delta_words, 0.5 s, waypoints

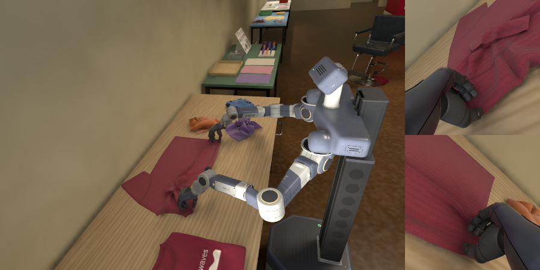R 5 961 1427, 0 100 -1, -95 0 30, 21, tips 15 29 124, 21 65 125, 4 65 125, -13 65 122, -27 67 110. L -148 960 878, 0 100 0, 95 0 -30, 21, tips 15 -29 125, 21 -65 125, 4 -65 125, -13 -65 122, -27 -68 109. Base. Camera 1801, -5 54 84, 100 9 0

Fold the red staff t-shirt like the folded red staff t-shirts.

R right 1 down 4 open 1t500500500i500500501m500500500r500500500l500500500 L down 5 near 1 tipaway 0 close 1t500499499i500500500m500499501r500500500l500500500 B500500500
